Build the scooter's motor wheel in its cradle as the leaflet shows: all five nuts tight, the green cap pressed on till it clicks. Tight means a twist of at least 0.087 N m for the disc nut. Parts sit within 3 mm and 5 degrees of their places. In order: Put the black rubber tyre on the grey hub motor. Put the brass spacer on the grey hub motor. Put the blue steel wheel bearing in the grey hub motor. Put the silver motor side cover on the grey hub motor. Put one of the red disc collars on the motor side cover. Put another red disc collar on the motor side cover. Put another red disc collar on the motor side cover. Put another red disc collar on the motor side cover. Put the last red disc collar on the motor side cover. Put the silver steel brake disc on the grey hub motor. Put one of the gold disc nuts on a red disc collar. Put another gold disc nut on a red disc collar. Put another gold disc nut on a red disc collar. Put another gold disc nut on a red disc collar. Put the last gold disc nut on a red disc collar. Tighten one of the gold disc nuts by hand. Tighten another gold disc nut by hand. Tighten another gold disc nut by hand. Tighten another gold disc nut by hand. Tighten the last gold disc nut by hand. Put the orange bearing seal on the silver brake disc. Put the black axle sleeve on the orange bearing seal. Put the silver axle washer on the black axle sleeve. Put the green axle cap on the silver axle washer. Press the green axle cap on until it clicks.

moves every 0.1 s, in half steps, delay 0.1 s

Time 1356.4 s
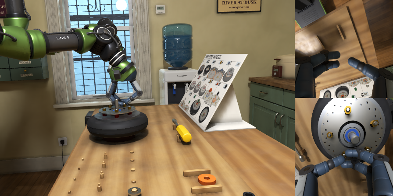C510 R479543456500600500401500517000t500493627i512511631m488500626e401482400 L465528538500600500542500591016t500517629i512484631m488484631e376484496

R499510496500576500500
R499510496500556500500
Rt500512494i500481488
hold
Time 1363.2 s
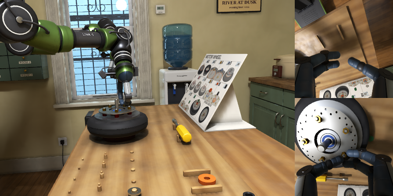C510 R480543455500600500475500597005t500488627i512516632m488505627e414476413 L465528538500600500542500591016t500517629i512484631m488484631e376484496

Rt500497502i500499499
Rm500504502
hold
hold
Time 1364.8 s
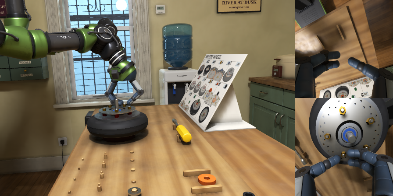C510 R478543456499600499400499501014t500484629i512516631m488515630e399483397 L465528538500600500542500591016t500517629i512484631m488484631e376484496

R495498497501434498500
hold
R498498499
hold
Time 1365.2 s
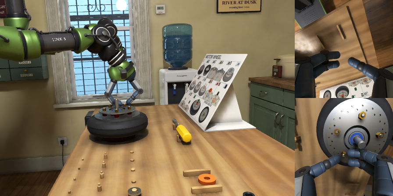C510 R478543456500600500404500473014t500484629i512516631m488515630e396483394 L465528538500600500542500591016t500517629i512484631m488484631e376484496

hold
hold
Rt500505500i500495500m500495500
hold
Rt500505500i500495500m500495500
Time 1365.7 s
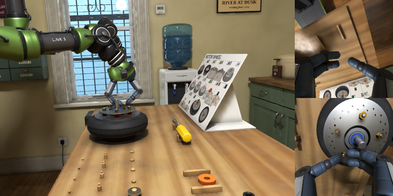C510 R478543456500600500404500473007t500488629i512512631m488512630e396483394 L465528538500600500542500591016t500517629i512484631m488484631e376484496

Rt500505500i500495500m500495500
Rt500499500i500495500m500495500
Ri500500499m500495500
Rt500504498i500497498m500499499
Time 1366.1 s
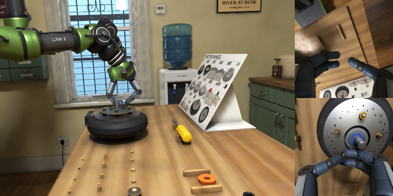C510 R478543456500600500404500473003t500488630i512510631m488506631e396483394 L465528538500600500542500591016t500517629i512484631m488484631e376484496

Rt500512493i500492495m500495496
Rt500513492i500491495m500495495
Rt500509495i500490495m500495497
Rt500509495i500489494
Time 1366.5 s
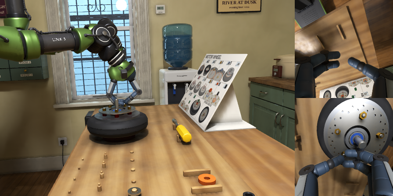C510 R478543456500600500404500473000t500492628i512510631m488502627e396483394 L465528538500600500542500591016t500517629i512484631m488484631e376484496

Ri500488493
Rt500510494i500487493m500497499
R498504499i500487492m500497498
R498508499t500511493i500486492m500496498
R498510499
R498514499500504500500
R498514499500524500500t500512492i500485491m500496497
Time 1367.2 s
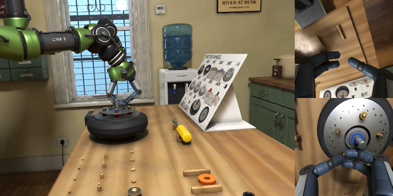C510 R478543456501600500404501473000t500493628i512511631m488501627e396483395 L465528538500600500542500591016t500517629i512484631m488484631e376484496

R500514498500548502500
R500512498500566502500t500512493i500483490m500496497
R500512498500574500500
R499510496500578500500t500512493i500482489m500495497
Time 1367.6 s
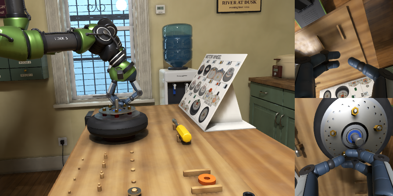C510 R479543456500600500400500503000t500493627i512512631m488500627e399483397 L465528538500600500542500591016t500517629i512484631m488484631e376484496

R499510496500580500500
R499510496500580500500t500513493i500481488
R499510496500576500500
R497510497500556500500
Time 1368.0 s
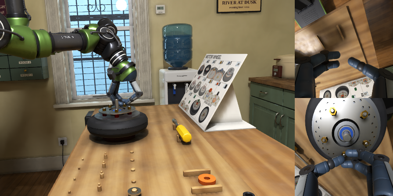C510 R479543456500600500410500544000t500493627i512512632m488500627e403481403 L465528538500600500542500591016t500517629i512484631m488484631e376484496

hold
hold
hold
Ri500480487
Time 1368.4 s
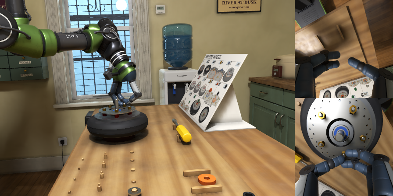C510 R480543456500600500417500556000t500493627i512512631m488500627e405481404 L465528538500600500542500591016t500517629i512484631m488484631e376484496

hold
R495508495t500506497i500489494m500497498
R495504495t500501500i500499500m500499500
R495502495t500498500i500501500m500502500
R495498495t500497500i500503500m500503500
R495496497t500496500i500505500m500504500
Rt500493501i500506500m500510501
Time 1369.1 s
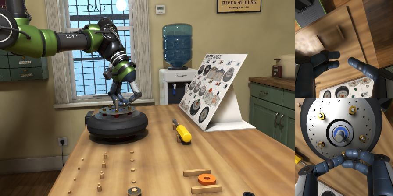C510 R479543456500600500417500556000t500491627i512513631m488502627e404481404 L465528538500600500542500591016t500517629i512484631m488484631e376484496

R498496499t500492502i500502500m500510503
Ri500499500m500509503
Rt500498501i500498499
hold
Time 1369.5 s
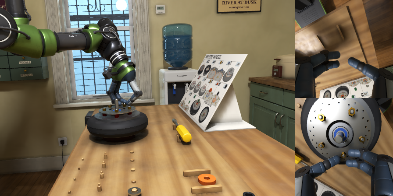C510 R479543456500600500417500556014t500483629i512516631m488513630e404481404 L465528538500600500542500591016t500517629i512484631m488484631e376484496

hold
Ri500501500m500502501
R498498499t500499500
R498488499
R498470499500498500500m500501500
R496460499500488500500
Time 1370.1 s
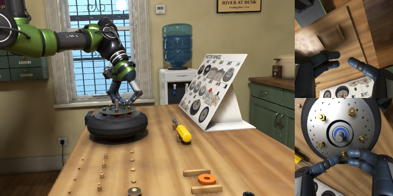C510 R479542456500600500417500556016t500483629i512516631m488516631e404481404 L465528538500600500542500591016t500517629i512484631m488484631e376484496

R493460498500474500500
R489466497500462500500
R484472496500454500500
R481478497500452500500
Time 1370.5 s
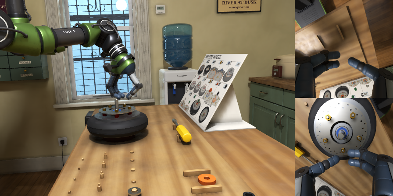C510 R478536456500600500410500544016t500483629i512516631m488516631e401482401 L465528538500600500542500591016t500517629i512484631m488484631e376484496

R476482496500452500500
R472486497500452500500
R470490497500452500500
R470492497500452500500
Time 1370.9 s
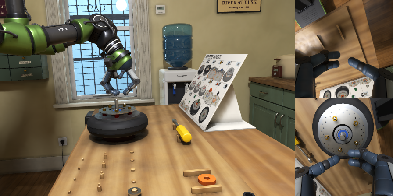C510 R475533456500600500402500518016t500483629i512516631m488516631e397483397 L465528538500600500542500591016t500517629i512484631m488484631e376484496

R470496495500452500500
R470500495502450500500
R470504495502450500500
R472508497502452500500
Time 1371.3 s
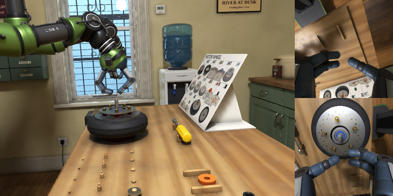C510 R470533455500600499400500490016t500483629i512516631m488516631e392484391 L465528538500600500542500591016t500517629i512484631m488484631e376484496

R474512496500452500500
R479518497500452500500
R483522498500452500500
R489520499502462500500
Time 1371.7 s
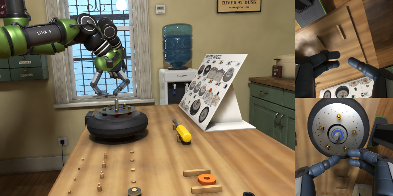C510 R466535455500600499407500463016t500483629i512516631m488516631e388484388 L465528538500600500542500591016t500517629i512484631m488484631e376484496

R493514498502476500500
hold
hold
hold
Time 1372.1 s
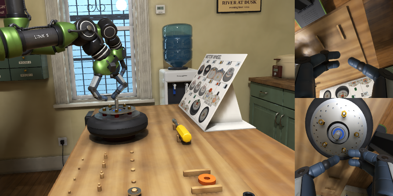C510 R465537455500600500413500451016t500483629i512516631m488516631e387484387 L465528538500600500542500591016t500517629i512484631m488484631e376484496

hold
R498508499t500501499i500499499m500499499
R498518499t500503499i500497499m500497499
R498522499t500501500i500499500m500499500
R498520499t500503499i500497499m500497499
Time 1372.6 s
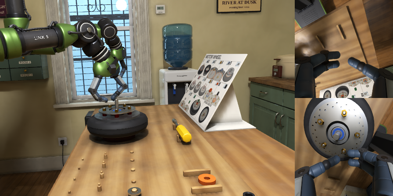C510 R465540455500600500413500451013t500484628i512515630m488514630e387484387 L465528538500600500542500591016t500517629i512484631m488484631e376484496

R498518499t500500501i500500501m500501500
R498516499t500499501
R498512499m500501501
Ri500501500
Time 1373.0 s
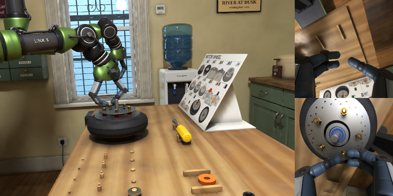C510 R465542455500600500413500451013t500484629i512514631m488515630e387484387 L465528538500600500542500591016t500517629i512484631m488484631e376484496

hold
hold
hold
R500500500500508500500
R500498500500516500500
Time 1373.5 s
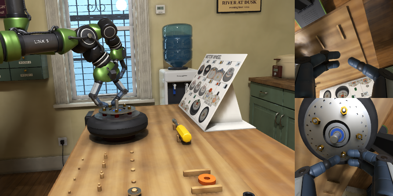C510 R465543455500600500412500452014t500484629i512515631m488515631e387484387 L465528538500600500542500591016t500517629i512484631m488484631e376484496

R500498500500516500500
hold
hold
hold
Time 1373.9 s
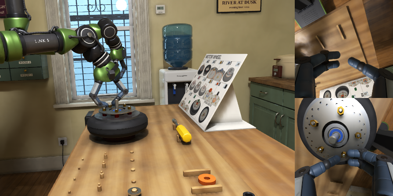C510 R466543455500600500409500458014t500484629i512515631m488515631e388484387 L465528538500600500542500591016t500517629i512484631m488484631e376484496

hold
Rt500505500i500495500m500495500
hold
Rt500505500i500495500m500495500
Rt500505500i500495500m500495500
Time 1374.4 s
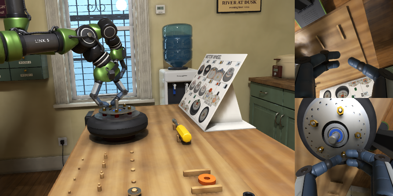C510 R466543455500600500409500458005t500488629i512511631m488510631e388484387 L465528538500600500542500591016t500517629i512484631m488484631e376484496

Rt500505500i500499500m500495500
Rt500501500i500499499m500499500
Rt500504497i500495497m500498498
Rt500502497i500496497m500499498
Rt500503498i500494498m500498499
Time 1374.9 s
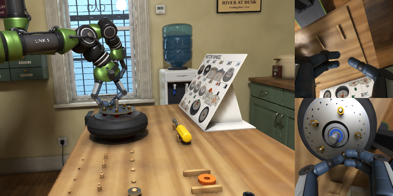C510 R466543455500600500409500458000t500492628i512510631m488506629e388484387 L465528538500600500542500591016t500517629i512484631m488484631e376484496

hold
Rt500503499
Rm500499499
hold
Rt500504498i500494497m500498499
R500502498
R500504498t500505497i500493496m500498499
R500508498
R498512499t500506496i500491495m500498499
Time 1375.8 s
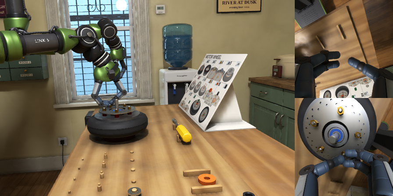C510 R466543455500600500409500458000t500493628i512511631m488503628e388484387 L465528538500600500542500591016t500517629i512484631m488484631e376484496

R498514499500504500500
R498514499500524500500
R500512498500548502500
R500512498500566502500t500507497i500488494m500497498
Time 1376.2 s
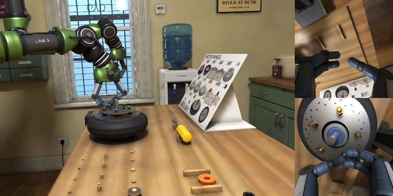C510 R466543455500600500405500467000t500493626i512511631m488503628e389484388 L465528538500600500542500591016t500517629i512484631m488484631e376484496

R500510498500576500500
R499510496500578500500
R501510496500580500500t500508497i500486493m500497499
R501510496500580500500
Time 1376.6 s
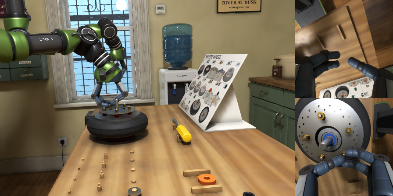C510 R467543456500600501400500509000t500493627i512512632m488502627e392484392 L465528538500600500542500591016t500517629i512484631m488484631e376484496

R501508496498576500500t500509495i500486492m500497498
R499508494498554500500
Rt500509495i500485492m500496498
R496508493500512500500
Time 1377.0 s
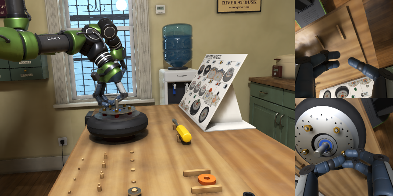C510 R467544456500600500409500541000t500494627i512511631m488501627e395483397 L465528539500600500542500591016t500517629i512484631m488484631e376484496

Rt500510494m500496497
Ri500485492m500495497
hold
R496506493t500505497i500492496m500498499
R496502493t500500501i500499500m500501500
R496500493t500498500i500501500m500502500
R496498493t500497500i500503500m500503500
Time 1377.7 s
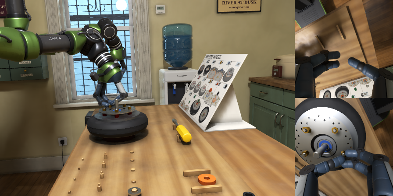C510 R467543456500600500409500542000t500494627i512511631m488502628e396483397 L465528539500600500542500591016t500517629i512484631m488484631e376484496

R496496493t500496500i500504500m500504500
R497494495t500493501i500505500m500509501
Rt500492502i500503500m500509502
Rt500494502i500500499m500508502
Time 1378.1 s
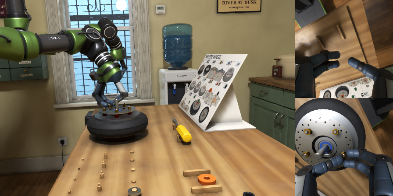C510 R467543455500600500409500542007t500488627i512516631m488508628e395483396 L465528538500600500542500591016t500517629i512484631m488484631e376484496

Rt500498502m500505502
Ri500499500
hold
hold
Rt500499500m500502500
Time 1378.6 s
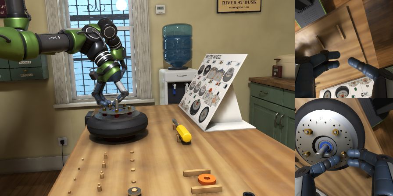C510 R467543455500600500409500542015t500483630i512515631m488516630e395483396 L465528538500600500542500591016t500517629i512484631m488484631e376484496

hold
R498496499i500501500
R498480499500504500500
R498462499500508500500
R501454496500520500500
R502458493500534500500
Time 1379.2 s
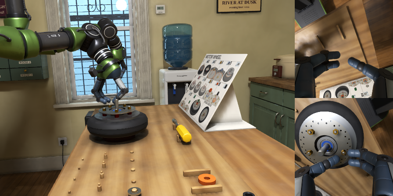C510 R467538455500600500411500546016t500483630i512516631m488516630e396483397 L465528538500600500542500591016t500517629i512484631m488484631e376484496

R507466486500544500500
R510472481500548500500
R513476478500550500500
R516480475500550500500
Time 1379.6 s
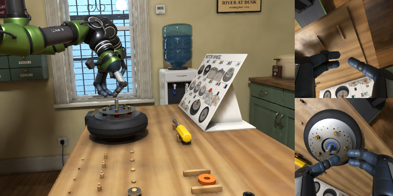C510 R468533453500600500426500567016t500483630i512516631m488516630e398483399 L465528538500600500542500591016t500517629i512484631m488484631e376484496

R518484473498550500500
R517488469498550500500
R519488470500550500500
R519492468500550500500
